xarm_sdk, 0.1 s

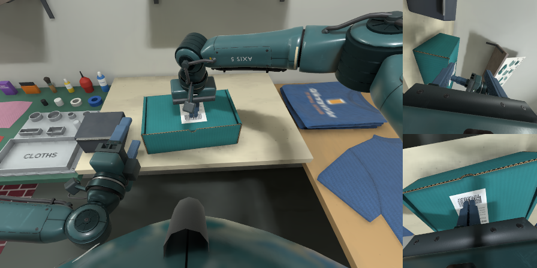R 550 -4 103, 20 2 -98, -9 100 0, 2. L 428 147 150, 99 -14 0, 0 1 100, 70. Base. Head -3 48. Camera 108 -4 497, 67 -4 -74, -5 -100 0
right.set_servo_cartesian([550.1, -3.8, 103.3, 179.9, 11.9, -174.6])
right.set_gripper_position(16)
left.set_servo_cartesian([428.3, 147.0, 150.1, 89.8, 0.3, 82.0])
left.set_gripper_position(540)
base.move(0.0, 0.0, 0.0)
head.move(-3.1, 48.0)

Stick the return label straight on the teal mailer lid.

right.set_servo_cartesian([544.0, -4.4, 103.3, 180.4, 11.8, -174.5])
right.set_gripper_position(325)
left.set_servo_cartesian([428.4, 146.9, 150.3, 89.8, 0.3, 82.0])
base.move(0.1, 0.0, 0.0)
